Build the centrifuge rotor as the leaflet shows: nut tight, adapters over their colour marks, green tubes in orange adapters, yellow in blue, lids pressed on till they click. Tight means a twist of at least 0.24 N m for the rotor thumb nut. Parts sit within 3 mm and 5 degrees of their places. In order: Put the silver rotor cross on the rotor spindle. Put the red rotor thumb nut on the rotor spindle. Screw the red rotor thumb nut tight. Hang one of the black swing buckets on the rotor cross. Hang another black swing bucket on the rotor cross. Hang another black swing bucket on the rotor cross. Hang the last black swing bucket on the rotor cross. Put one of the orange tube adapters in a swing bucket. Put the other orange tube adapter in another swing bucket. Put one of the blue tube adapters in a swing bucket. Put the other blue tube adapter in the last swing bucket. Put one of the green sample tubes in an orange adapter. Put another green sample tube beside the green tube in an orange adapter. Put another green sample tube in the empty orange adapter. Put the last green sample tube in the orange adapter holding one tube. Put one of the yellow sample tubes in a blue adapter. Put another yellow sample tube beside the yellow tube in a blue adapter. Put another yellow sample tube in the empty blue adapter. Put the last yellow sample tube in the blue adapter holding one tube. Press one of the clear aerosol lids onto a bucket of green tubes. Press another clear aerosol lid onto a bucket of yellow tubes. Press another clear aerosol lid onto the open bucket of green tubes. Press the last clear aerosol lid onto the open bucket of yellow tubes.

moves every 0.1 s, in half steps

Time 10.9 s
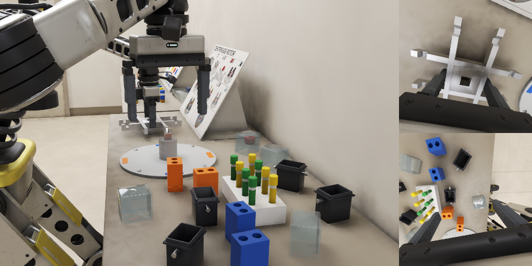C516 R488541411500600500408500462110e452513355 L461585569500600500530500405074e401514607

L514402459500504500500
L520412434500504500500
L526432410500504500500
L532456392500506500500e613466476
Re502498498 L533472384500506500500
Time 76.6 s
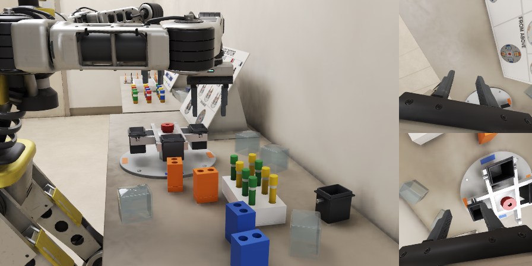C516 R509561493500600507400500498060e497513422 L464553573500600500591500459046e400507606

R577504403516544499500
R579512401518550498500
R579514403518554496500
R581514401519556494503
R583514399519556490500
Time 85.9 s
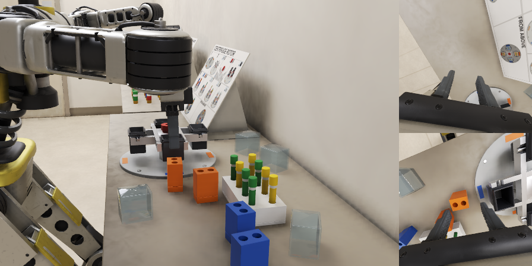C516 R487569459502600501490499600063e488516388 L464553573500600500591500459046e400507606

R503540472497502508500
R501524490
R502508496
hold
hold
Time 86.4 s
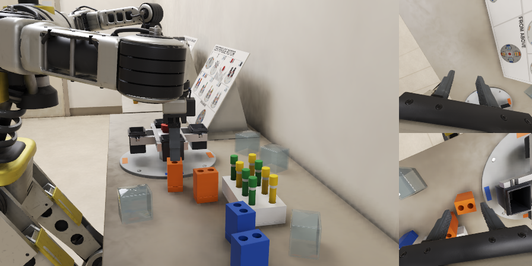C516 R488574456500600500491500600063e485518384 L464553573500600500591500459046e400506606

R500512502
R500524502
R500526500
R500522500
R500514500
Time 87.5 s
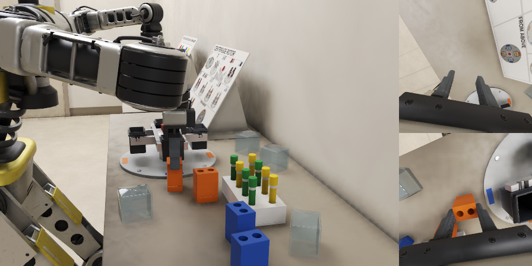C516 R487579456500600500491500600044e485521385 L464553573500600500591500459046e400506606

R502446502500498500500
R503418512
R506402523500496500500
R510404541500494500500
R515420560e530456565
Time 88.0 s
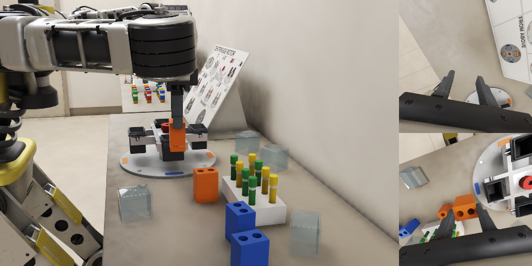C516 R489556463500600500487500599044e489511390 L464553573500600500591500459046e400506606

R521446580500496500500e532464585
R525470597500494500500e531478599
R528492607500494500500e525486605
R530502611502494498500e516492606
R530510609502494498500
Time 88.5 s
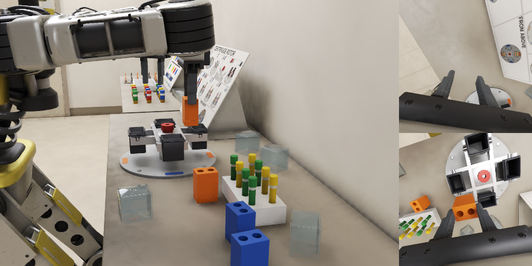C516 R496551491500600500482500598044e496505416 L464553573500600500591500459046e401507606

R527514599
R519520574
R514520547500498498500
R508514521
hold
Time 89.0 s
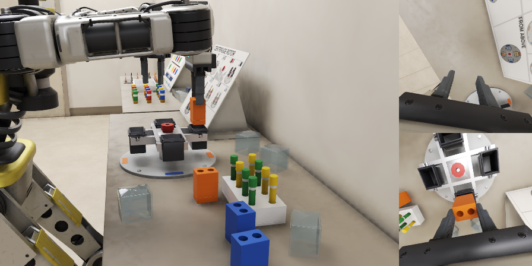C516 R500555505500600499481501598044e496506434 L464553573500600500591500459046e401507606

hold
hold
R500506500
R500514502
R500522502
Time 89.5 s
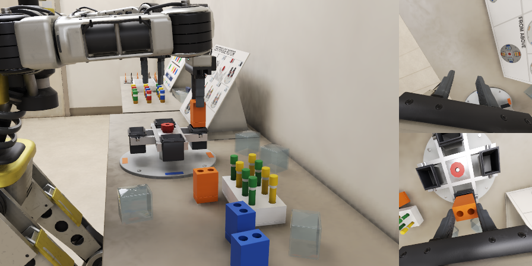C516 R500557505500600500481500598044e496507433 L464553573500600500591500459046e400507606

R498526500
R498536500502500500500
R500544500
R500546500
R500538500
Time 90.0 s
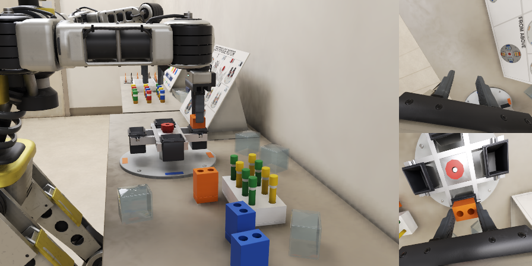C516 R500567505500600500481500598044e496513433 L464553573500600500591500459046e400507606

R500526500
R500514500
R500508500
hold
hold
R500500500
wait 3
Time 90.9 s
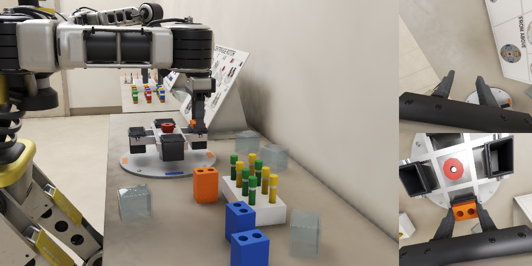C516 R500570505500600500481500598044e496515433 L464553573500600500591500459046e400507606

R500500500500500500514
R500500500500500500508
hold
hold
R500492500
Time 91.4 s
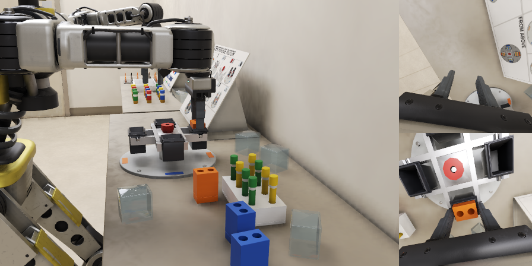C516 R500570505500600500481500598052e496515433 L464553573500600500591500459046e400507606

R500472500
R501458490
R503462468
R504478438
R506494408500498500500
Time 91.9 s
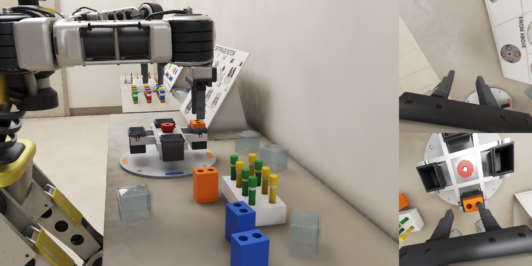C516 R501562498500600500481500598052e497511426 L464553573500600500591500459046e400507606

R508506386500496500503
R509516378500496502500
R507522376498496502495
R507524376
R507524376500496500500
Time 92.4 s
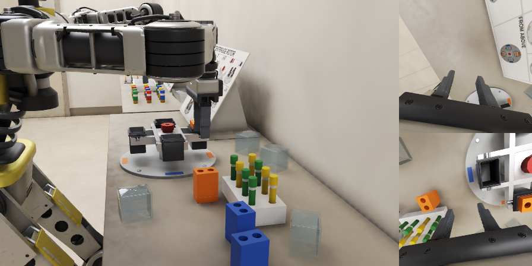C516 R503566466500600500478500597050e491513395 L464553573500600500591500459046e400507606

R507526382
R507528398498498500500
R505528428
R502522456
R502512482
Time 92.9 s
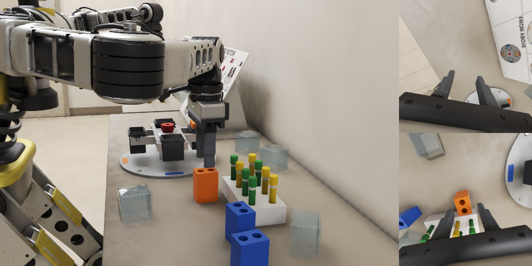C516 R504573442500600500476500597050e479516375 L464553573500600500591500459046e400507606

R500504496
hold
hold
R500512500
R500522502500498502500
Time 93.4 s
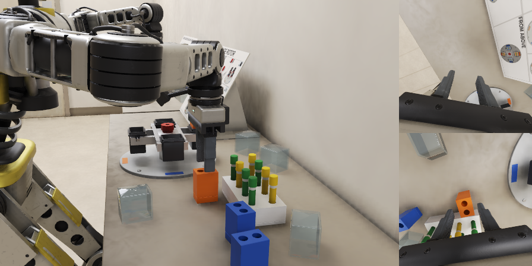C516 R504575442500600500476500597050e479517374 L464553573500600500591500459046e400507606

R500526502
R500522500500500500500
R500514500
R500508500500500500460
R502502500500500500460
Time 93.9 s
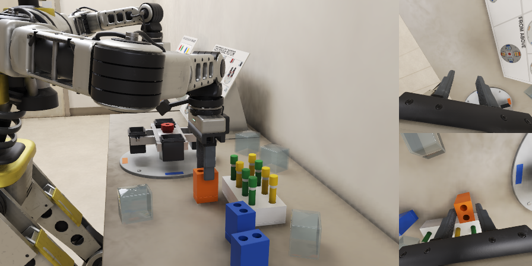C516 R504579442499600500475500597043e479519375 L464553573500600500591500459046e400507606

R500500500500500500460
R500500500500500500490
R498496500500500500490
R494472503500496500490e502482500
R483442509500490498500
R460418522500482500500
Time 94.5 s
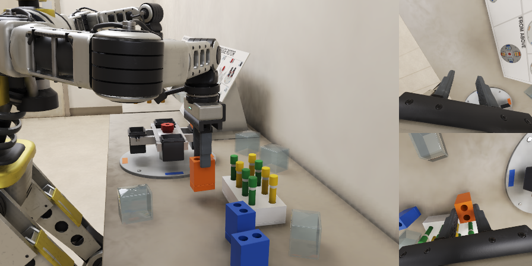C516 R503573443500600500472500596033e479516375 L464553573500600500591500459046e401508606

R436408536500472500500
R423406547500464500500
R419408553500458502500
R420410559500452502500
R426410566500450502500
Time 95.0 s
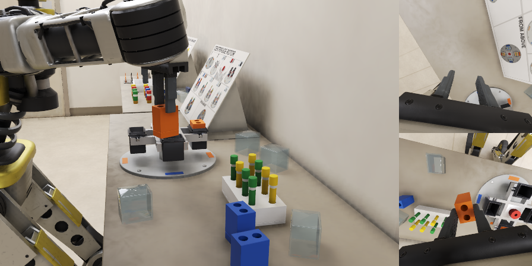C516 R481546457500600500437500578033e485505384 L464553573500600500591500459046e401507606

R433408572500448502500e534434587
R439408577500444502500e525426599
R446408583500444500500e511416599
R454412588502446500500e499422600
R464426587502452502500e486426591
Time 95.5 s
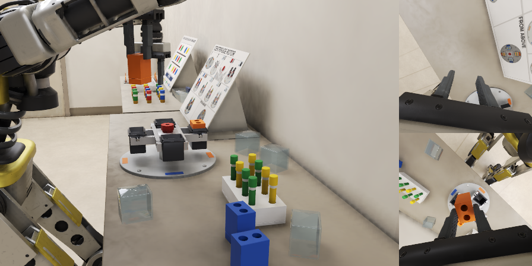C516 R466522479500600500407500537033e490485410 L464554573500600500591500459046e401507606

R473450580500458502500e484446583
R478490568500464500500
R483534559502468500500
R490580545502466500500
R493610533502462500500
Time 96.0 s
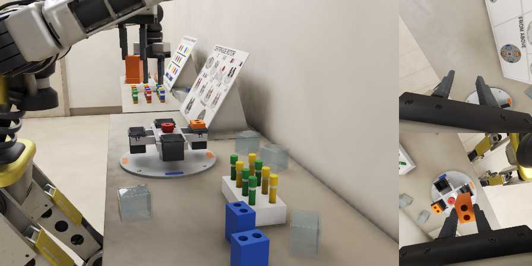C516 R462529495500600499400500503033e490482429 L464553573500600500591500459046e401507606

R494620520502464500500
R497614510500468500500
R500592504500476500500
R500566502500486500500
R498534500502494500500
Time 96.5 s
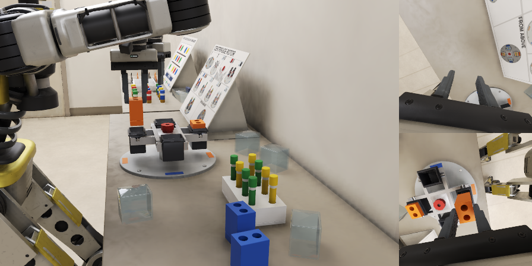C516 R461554497500600499402499481033e494497434 L464553573500600500591500459046e400507606

hold
R500500498
hold
R500502500
R500506498
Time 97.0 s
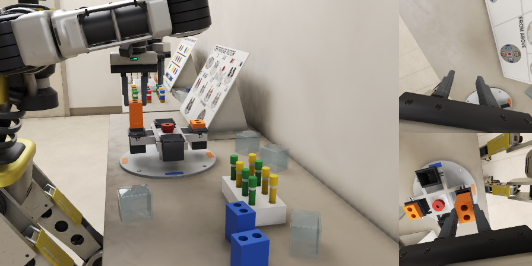C516 R461555497500600500402500481033e495498433 L464553573500600500591500459046e400507606

R500512498
R500520498
R500526500
R500536500
R500544500
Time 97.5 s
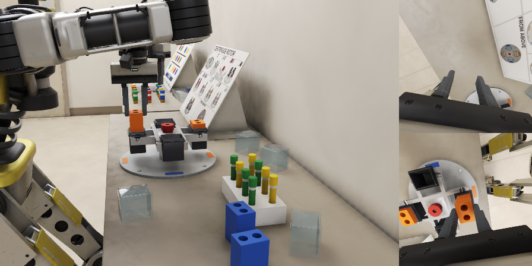C516 R461561497500600500402500481033e495502433 L464553573500600500591500459046e400507606

R500544500
R500540500
R500528500
R500514500
R500506500
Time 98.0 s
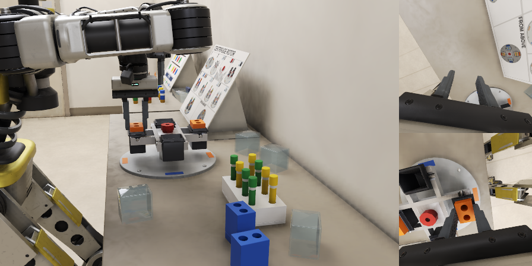C516 R461570497500600500402500481033e496507434 L464553573500600500591500459046e400507606

hold
hold
R500500500
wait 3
R500500500500500500515
R500500500500500500508
hold
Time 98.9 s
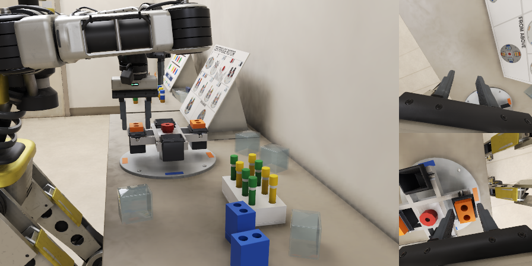C516 R461570497500600500402500481046e496507434 L464553573500600500591500459046e400507606

hold
R500492500
R502474498
R507464489
R519470466
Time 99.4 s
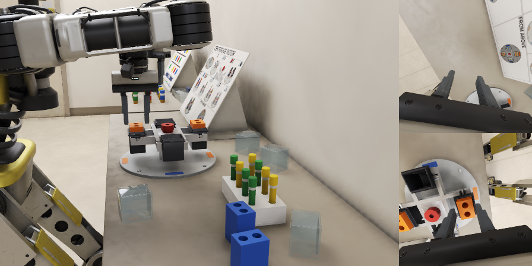C516 R462565496500600500402500481041e496504433 L464553573500600500591500459046e400507606

R536484439500498500504
R554494411500496500500
R564500393498494500500
R567504386498494500500
R567506384498494500505
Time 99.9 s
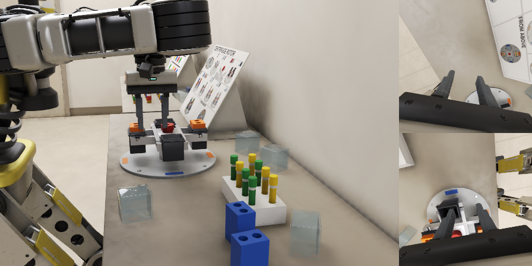C516 R476564472500600500403500477045e493505402 L464553573500600500591500459046e400507606

R567506384500492500500
R569506384500492500500e433508379
R569506384498492500500e429508397
R569506384498492500500e426508411
R569506384498494500500
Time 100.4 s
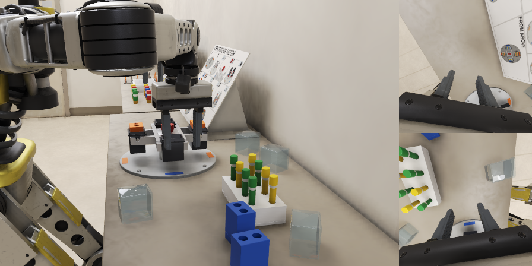C516 R494565440499600500405500470050e475508371 L464554573500600500591500459046e400507606

R569506384498494498504
R569506384498494498500
R569510386498494500497
R566516392500494500500
R557526407500494500500
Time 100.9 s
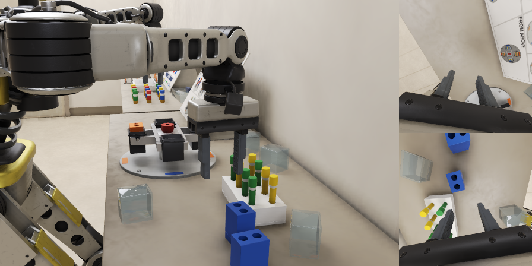C516 R513568409499600500406500465051e461511359 L464553573500600500591500459046e400507606

R538532437
R519532466
R509518489498500498500
hold
hold
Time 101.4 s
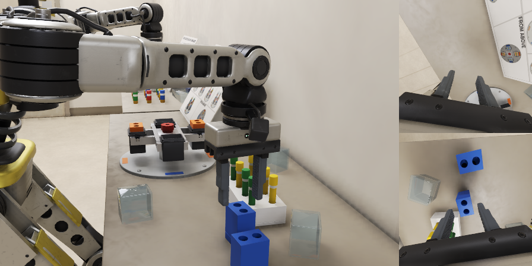C516 R518574400500600500407500464051e460513358 L464553573500600500591500459046e400507606

hold
hold
hold
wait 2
R500510500
R500522500500502500500
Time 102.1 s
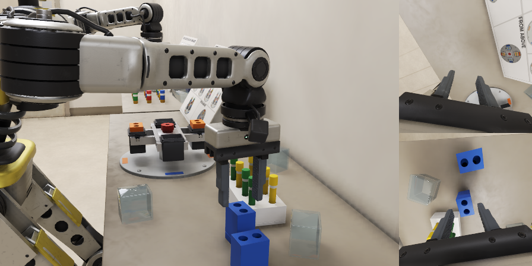C516 R518575400500600500407500464051e460513359 L464553573500600500591500459046e401507606

R500526498
R500522500
R500516500e506496501
R500508500500500500460
R502502500500500500460
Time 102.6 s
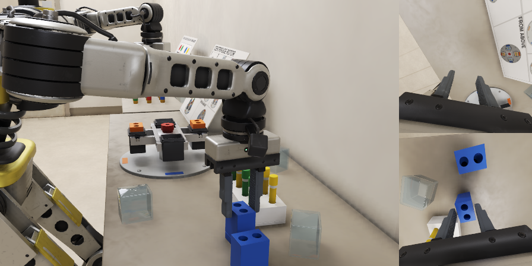C516 R518579400500600500407500464032e460513359 L464553573500600500591500459046e401507606

R500500500500500500460
hold
R500496500
R498472502500496500500
R497442506500490500500
R492416521500478500500
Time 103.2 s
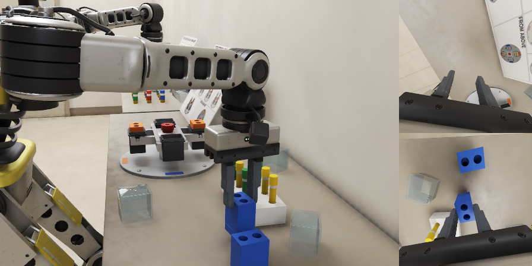C516 R518573401500600500408500461033e460512359 L464553573500600500591500459046e400507606

R484406541500468500500
R472418568500460502500
R464440591500454502500
R456464606500446500500e543478532
R453480614500442500500e551476541
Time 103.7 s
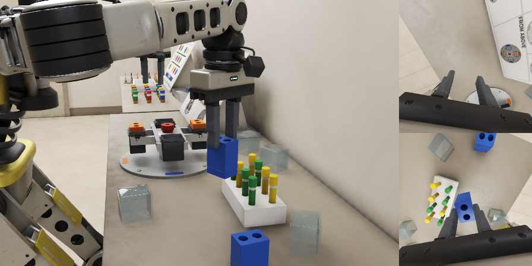C516 R510554421500600500430500428033e467507363 L464553573500600500591500459046e401507606

R451486616500440500500
R451488618502440502500
R451488618502440502500
R451490618500442500500
R453490616502446500500
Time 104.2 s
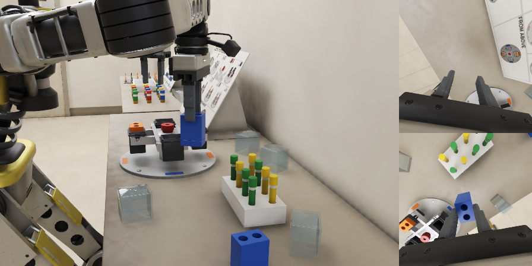C516 R496551452501600499480499402033e484502382 L464553573500600500591500459046e401507606

R453492616502450500500e551480601
R456498610502456500500e543484604
R459508599500464500500e533492599
R472520570502476500500
R484526539502488500500
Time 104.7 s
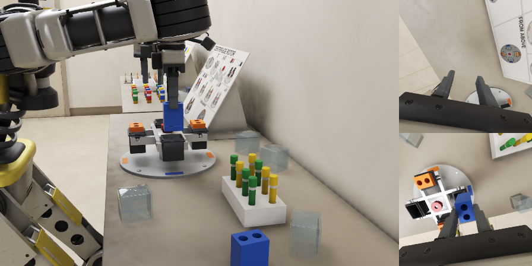C516 R485552479501600500517499401033e494499408 L464553573500600500591500459046e401507606

R495518516
R500506504500498500500
R500500500
hold
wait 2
R500500498
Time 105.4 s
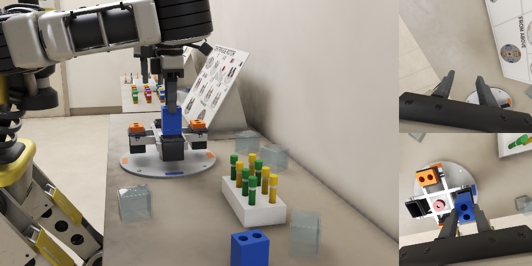C516 R484555481500600500519500402033e495500410 L464553573500600500591500459046e400507606

hold
hold
hold
R500506500
R502512500
R502520500
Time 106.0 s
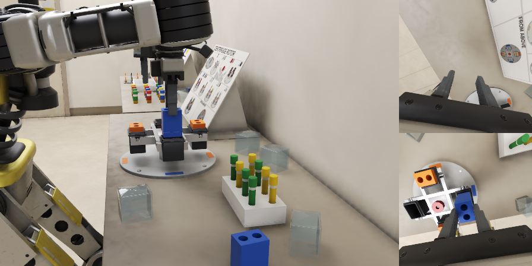C516 R485556481500600500519500402033e495501410 L464553573500600500591500459046e400507606

R500526500
R498536500
R500544500
R500546500
R500538500
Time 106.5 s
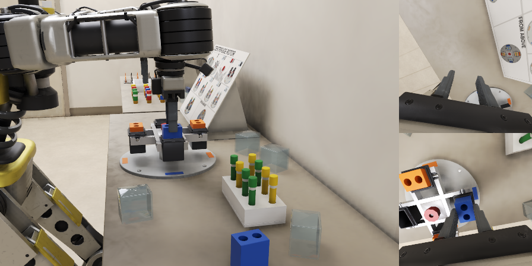C516 R485567481500600500519500402033e495507410 L464553573500600500591500459046e400507606

R500526500
R500514500
R500506500
hold
hold
R500502500500502500514
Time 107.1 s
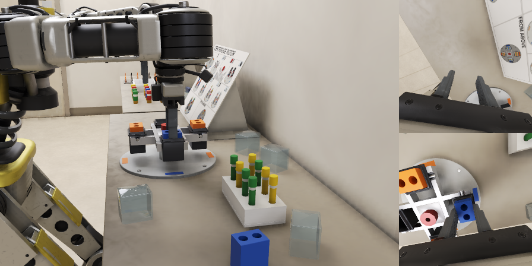C516 R485570481500600500519500402033e496509410 L464553573500600500591500459046e400507606

R500502500500502500508
hold
hold
R500488500
R500470498
